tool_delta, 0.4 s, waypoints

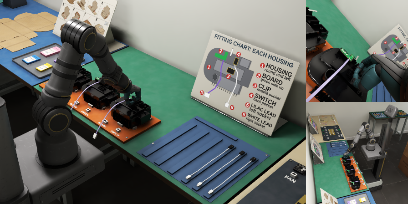R -90 1002 1518, 0 100 0, 72 0 70, 0, tips 15 34 90, 17 43 92, 5 37 58. Base. Camera 1079, -1 55 84, 100 1 0

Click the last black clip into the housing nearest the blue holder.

R499500515500500500500t500504498i501496498m500500500 B500500500
